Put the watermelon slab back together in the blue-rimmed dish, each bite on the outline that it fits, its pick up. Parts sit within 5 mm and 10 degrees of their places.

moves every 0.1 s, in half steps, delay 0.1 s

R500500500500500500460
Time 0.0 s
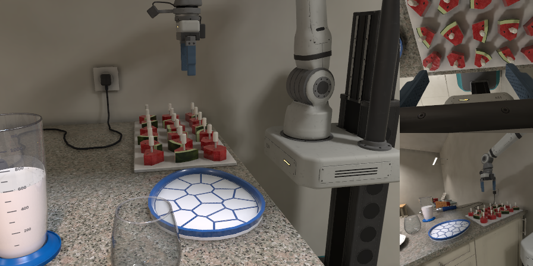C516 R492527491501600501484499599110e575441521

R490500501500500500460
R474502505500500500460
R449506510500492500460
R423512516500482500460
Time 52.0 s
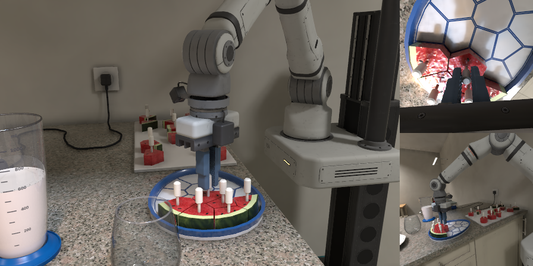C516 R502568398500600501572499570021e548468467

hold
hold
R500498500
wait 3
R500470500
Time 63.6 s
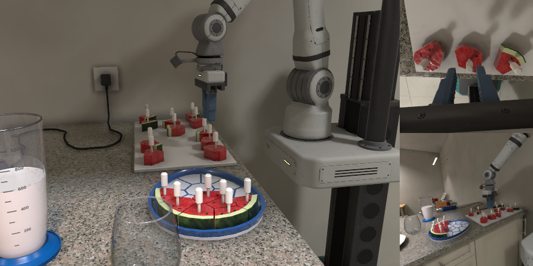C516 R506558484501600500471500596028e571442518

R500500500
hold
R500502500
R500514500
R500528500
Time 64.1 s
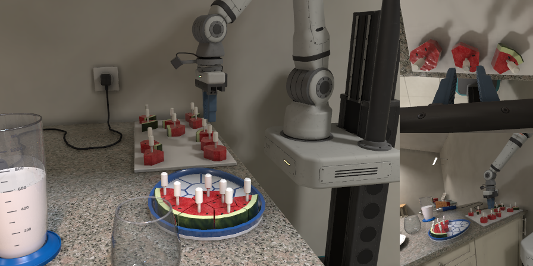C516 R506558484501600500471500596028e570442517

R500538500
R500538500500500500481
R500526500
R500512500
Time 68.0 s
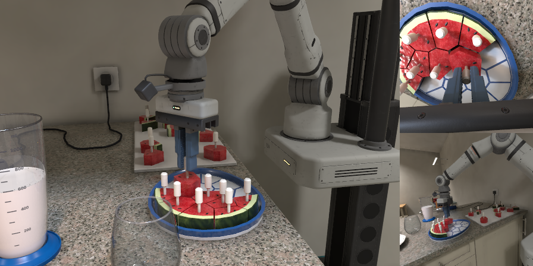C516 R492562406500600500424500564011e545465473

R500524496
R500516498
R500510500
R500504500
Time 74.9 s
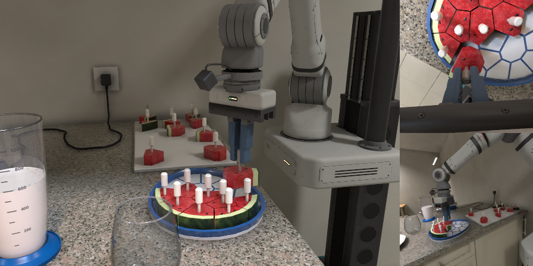C516 R517559403500600501426500567011e558458475

hold
hold
hold
R500506500
R500514500
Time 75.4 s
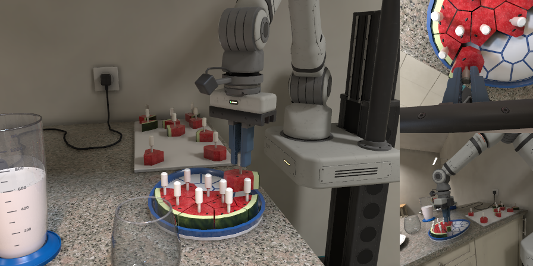C516 R517559403500600500426500567011e558458475

R498524500
R498530498
R498530498
R500526498
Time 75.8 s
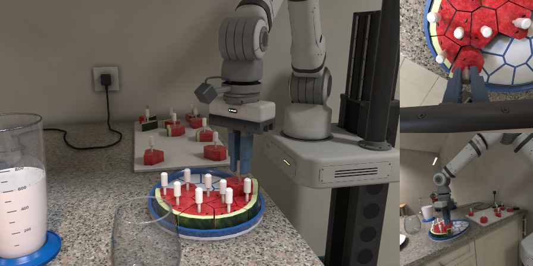C516 R516563403500600500426500567011e557459474

R500516498
R500508498
R500504500
R500502500500500500511
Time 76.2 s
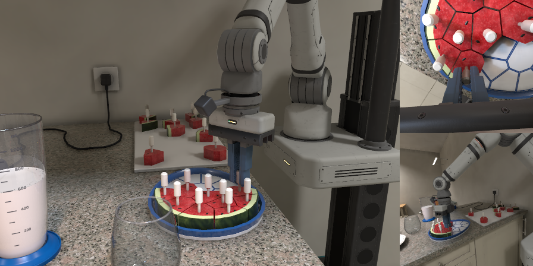C516 R516567403500600500426500567011e556461472

hold
hold
hold
hold
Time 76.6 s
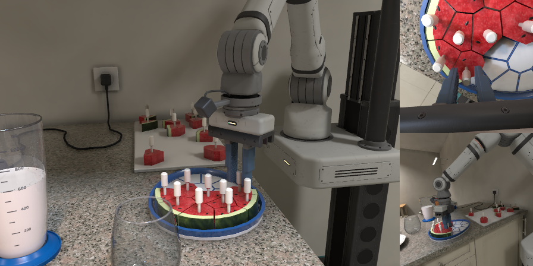C516 R516567403500600500426500567022e556461472

hold
R500468500
R499440506
R491434537498502500500
R481452573500506500506
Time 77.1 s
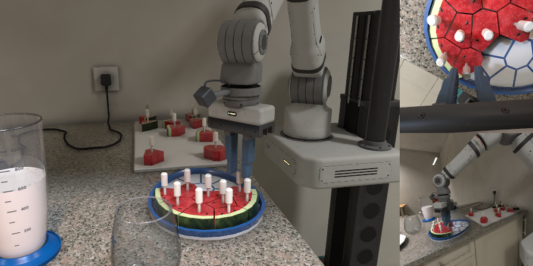C516 R516560404500600500426500567022e557457477

R474472598500512500500
R473490604500516500500
R475500608500520500500
R473500608502522500500
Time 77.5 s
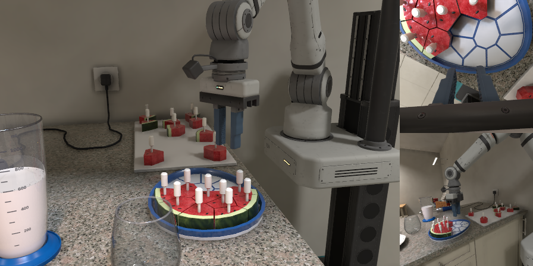C516 R511555424500600499433501574028e559450491

R475500610502522500500
R475500608502522500500
R477500610502522500500
R477498610502522500500
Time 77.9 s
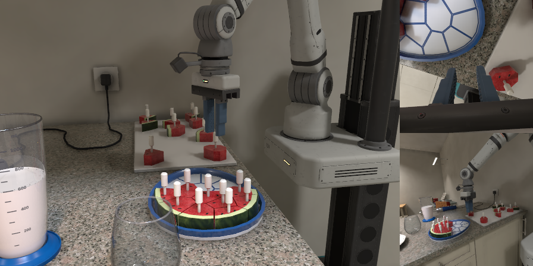C516 R506555444501600500444501583028e561447500

R479500609502522502500
R481500609500522502500
R483500611500522500500
R483498611502522500500
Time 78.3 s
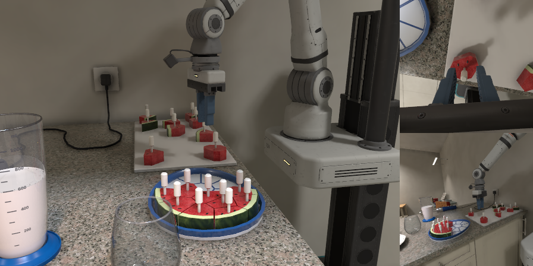C516 R502555470500600499460501592028e566443513

R485500611502522500500
R487500610502522500500
R487500610502522500500
R490500612502522500500
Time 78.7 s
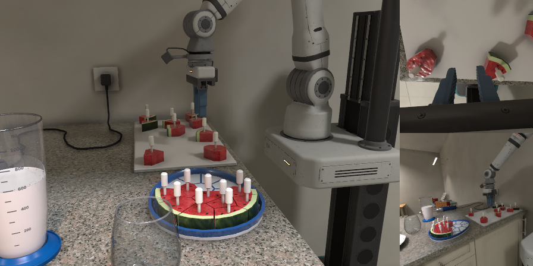C516 R499555493501600499475501597028e570442520

R492500612502522500500
R492500612502522500500
R492502612502522500500
R494502612502520500500
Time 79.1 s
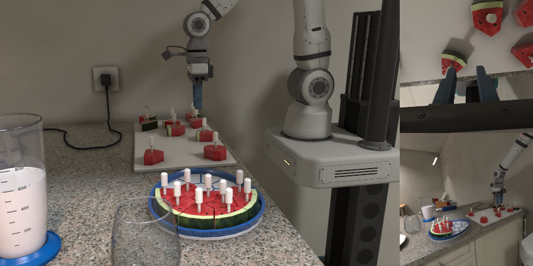C516 R498555516501600499491501600028e572441524

R495504605502516500500
R496508595502510500500
R494512569502506500500
R495512543
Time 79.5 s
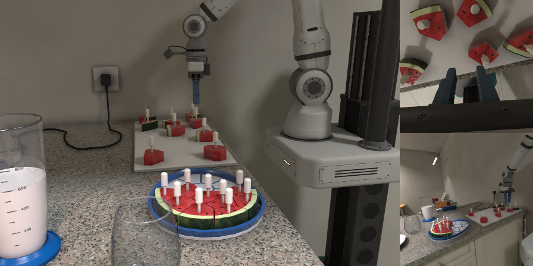C516 R497556535501600499501501600028e571442527

R496508521
hold
hold
hold
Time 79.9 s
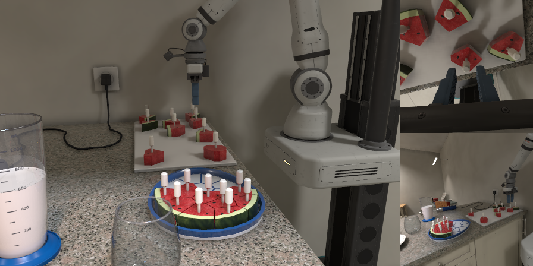C516 R497558541501600500502500600028e569442528

R500514500
R500528500
R500538500
R502538500500500500481
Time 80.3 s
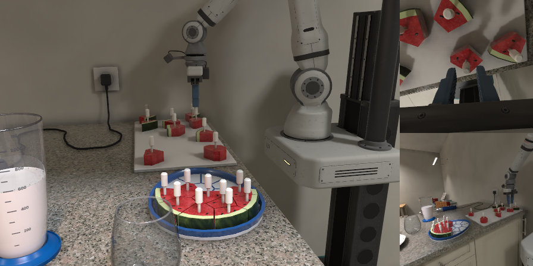C516 R497562541501600500502500600028e565443529

R502526500
R500512500
R500504500
hold
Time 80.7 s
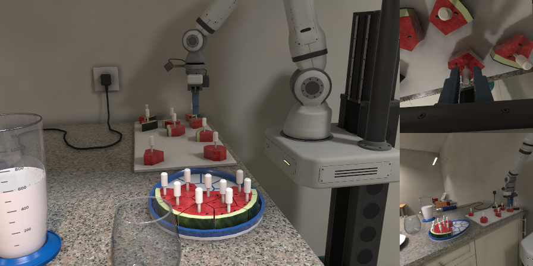C516 R497566541501600500502500600011e562443529

hold
hold
R500502500500500500497
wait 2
R500482500
R500460496500498500500
R501434478500494502500
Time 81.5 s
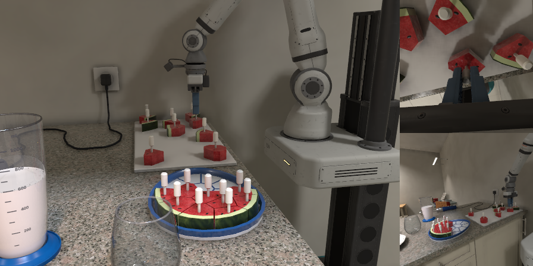C516 R497565541501600500502500600011e563443529

R502422453500488500500
R505430427500480500500
R505448407500474500500
R505468395500472500500
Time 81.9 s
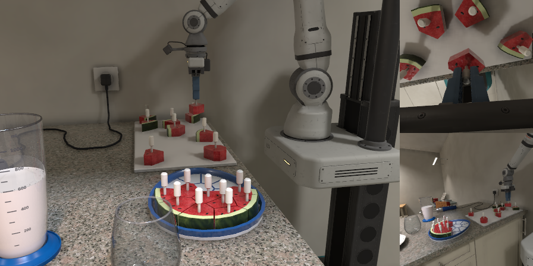C516 R497551532501600500493500600011e574441526

R506484388498470500500
R506494388498468498500
R506498386498468498500
R504500387498470500500
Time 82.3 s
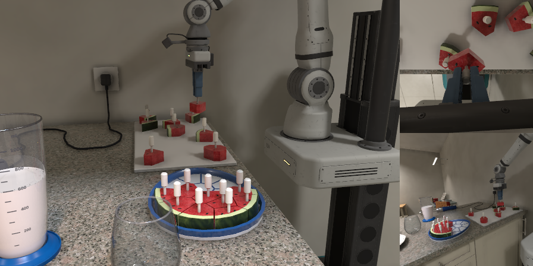C516 R499546507501600501469500595011e576441523

R504502387498470500500
R506502386500468500500
R506502386500468500500
R504500385498468500500
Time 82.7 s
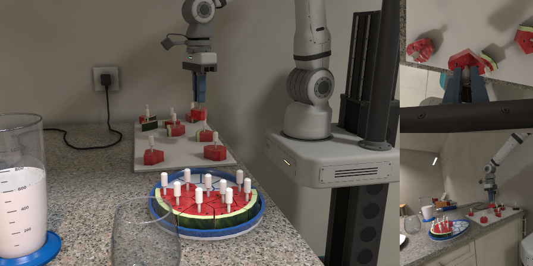C516 R500546483501600501449499586011e571442518

R504500387498468500500
R506502386498468498500
R506502386498470498500
R504502387498470500500
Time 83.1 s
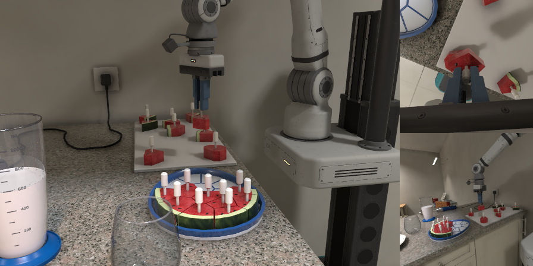C516 R501546460501600501431500572011e564444508

R504502387498468500500
R506504386500468500500
R506508386500468500500
R506514388498470500500
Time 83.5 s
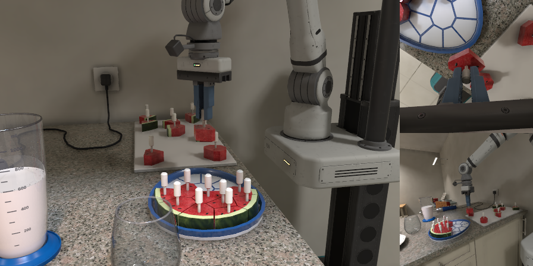C516 R502547436500600501416500554011e558449495

R505520393498474500500
R504532405498478500500
R504544419498484500500
R502544449498492500500
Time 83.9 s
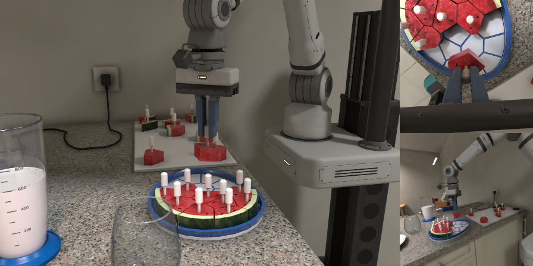C516 R503552415500600501408500538011e553457481

R501536476
R499520494
hold
hold
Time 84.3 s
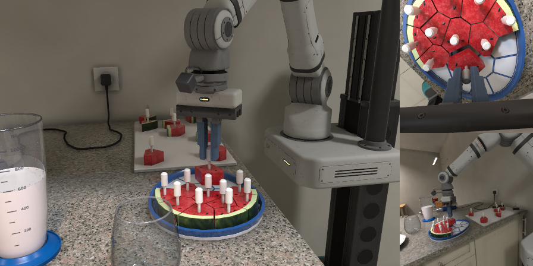C516 R503559410500600501407500536011e552459477

hold
hold
R500506500
R500512500
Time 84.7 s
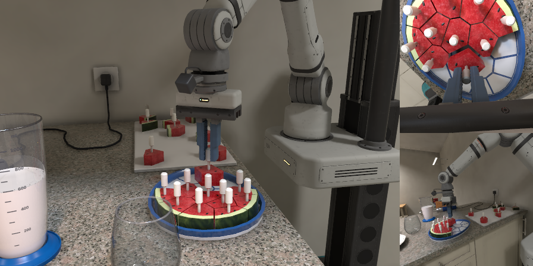C516 R503559410500600500407500536011e551459477

R502524500
R502530498
R500530496
R500524496
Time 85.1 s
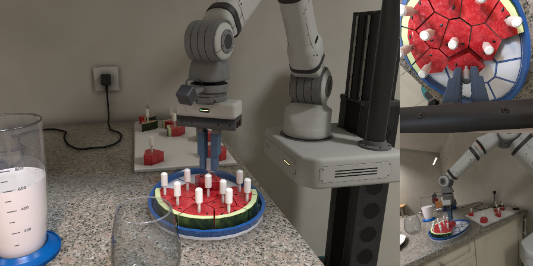C516 R503565409500600500407500536011e550461475

R500516498
R500508500
R500504500
R500502500500500500511
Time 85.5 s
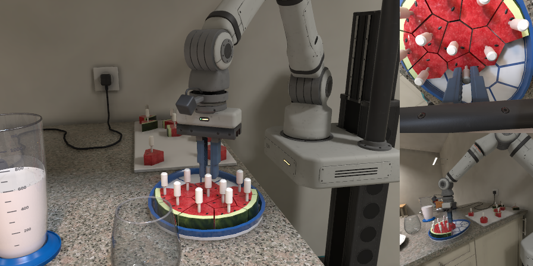C516 R503567409500600500407500536011e550462475

hold
hold
hold
hold
hold
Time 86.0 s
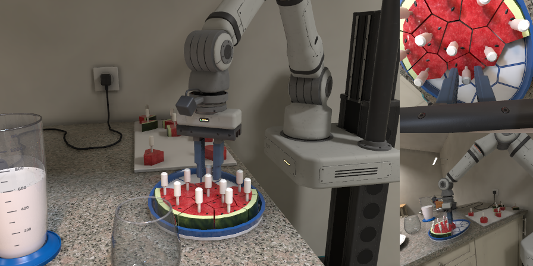C516 R503567409500600500407500536022e550462474

R500470504
R498442512
R491436545500504500500
R484452583500510500506
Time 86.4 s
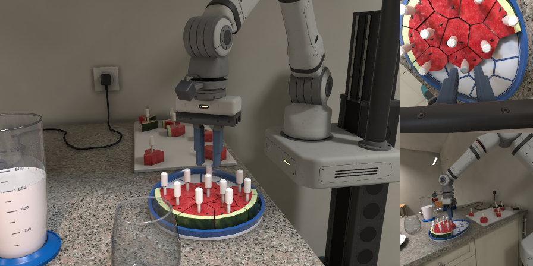C516 R502558413500600500407500537022e552458480

R477474606500516500500
R476488614500518500500
R476498614502520500500
R476500614502522500500
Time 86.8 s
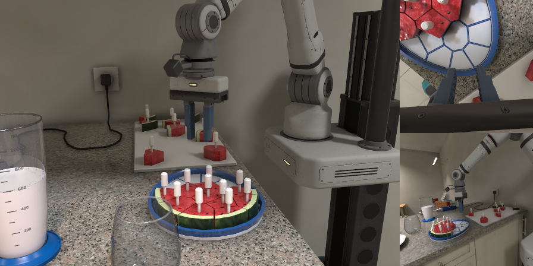C516 R497555436500600500413500549028e554451494

R476500614502522500500
R476500616500522500500
R476500616500522500500
R476500616502520500500
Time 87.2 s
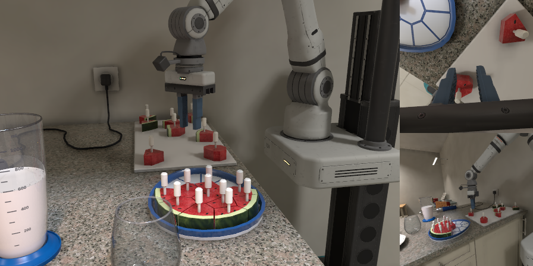C516 R492555460500600499422501562028e557447505

R476500614502520500500
R474500614502522500500
R474500616502522500500
R476500614502520500500
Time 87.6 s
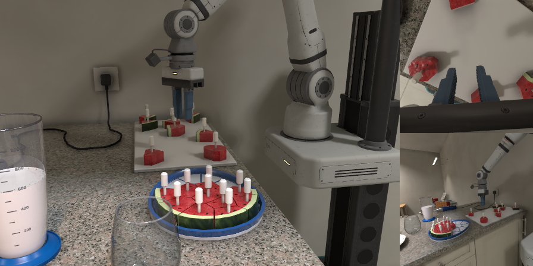C516 R487555484501600500432501574028e559445514

R476502614502520500500
R476502614502520500500
R475506610502518500500
R478508599502512502500
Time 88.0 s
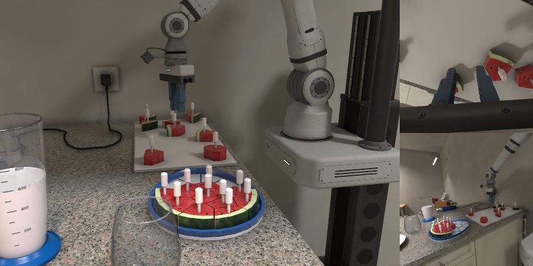C516 R483556508501600499443501582028e558444520

R483510573502506502500
R490512546
R495508521
R499504506500500500500
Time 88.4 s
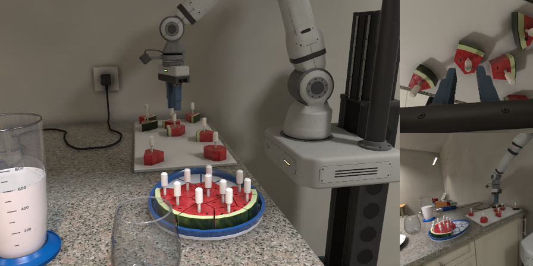C516 R480558519501600500446500584028e556445523

hold
hold
R498514500
R500528500
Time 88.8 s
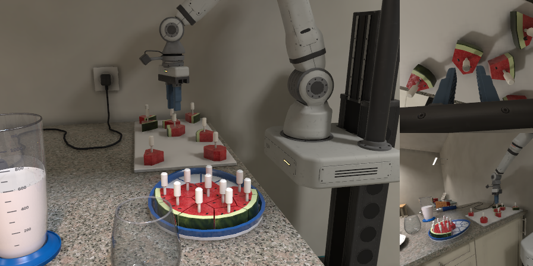C516 R480559519501600500446501584028e555445523

R500538500
R500538498500500500481
R500528500
R500512500
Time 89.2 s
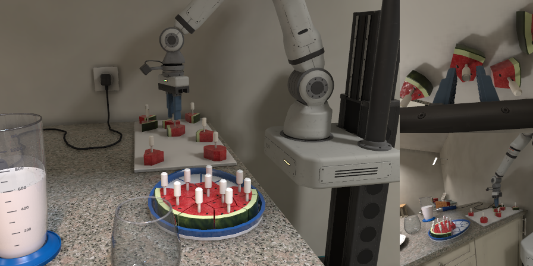C516 R480566519501600500446501584022e551447523

R500502500
hold
hold
R500500500
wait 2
R500482500
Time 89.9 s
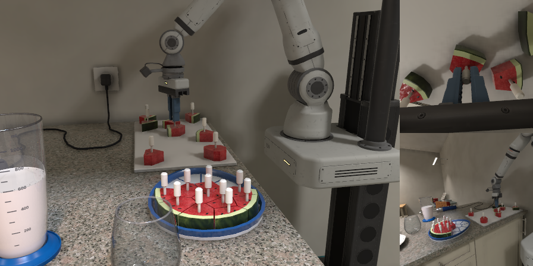C516 R480567519501600500446501584011e550447523

R501462496
R502436480500502500500
R503422457500504500500
R502428431500506500500
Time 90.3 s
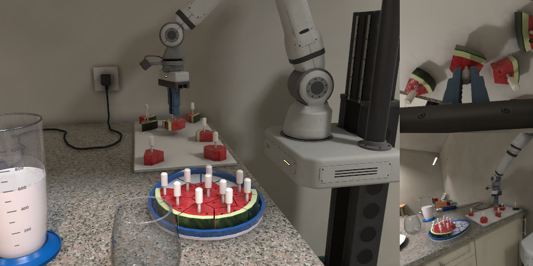C516 R480557516501600500447501585011e557445522

R503448411500508500500
R504468399500510500500
R503482393500510500500
R505492391498510500500
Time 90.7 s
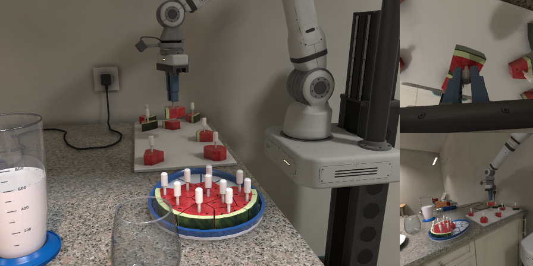C516 R481548500501600501451500587011e560444519

R505498391498510500500
R505500391498508500500
R505500391500508500500
R505500391500510500500
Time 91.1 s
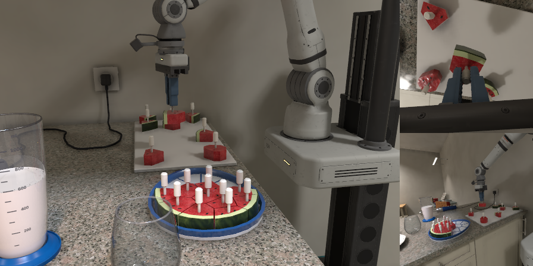C516 R482547477500600501457500590011e557446512

R505500391498510500500
R505502391498510500500
R505502393498510500500
R503504391498510500500
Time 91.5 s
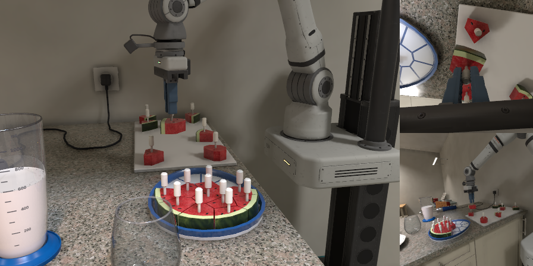C516 R482547454500600501464499593011e552449502

R503506393498508500500
R505514393500508500500
R505520395500508500500
R503532407500508500500
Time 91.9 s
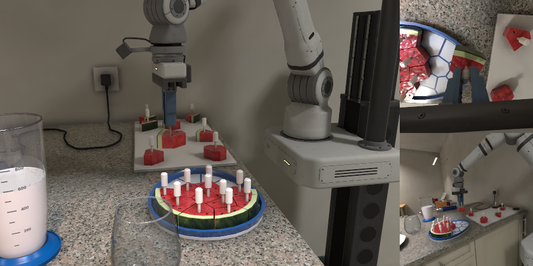C516 R483548431500600501470499595011e547455489

R501542425498506500500
R500542454
R502534480
R501518496
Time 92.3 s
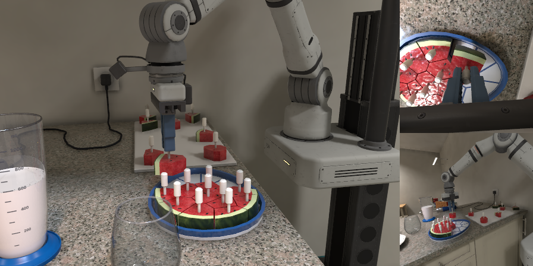C516 R483556415500600501474499597011e542463478

hold
hold
hold
hold
R500504500
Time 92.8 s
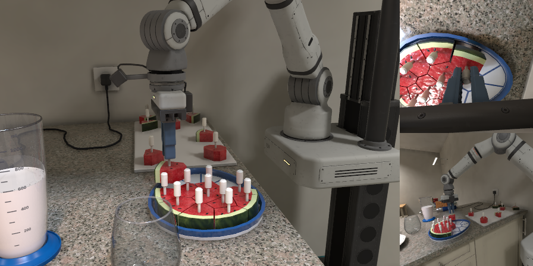C516 R483559415500600501474499597011e542464477

R500512500
R502524500
R502530498
R501530496
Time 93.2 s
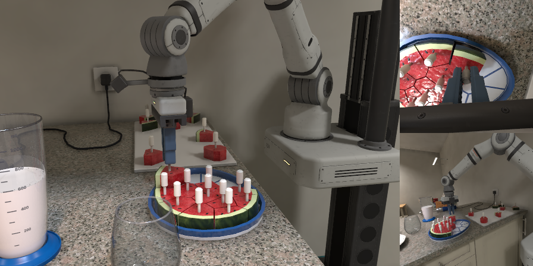C516 R484563415500600500474499597011e541465476

R502526498
R502516498
R500508500
R500504500
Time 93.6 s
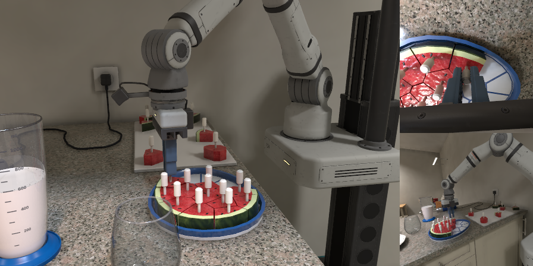C516 R484567414500600501474499597011e540466475

R500502500500500500511
hold
hold
hold
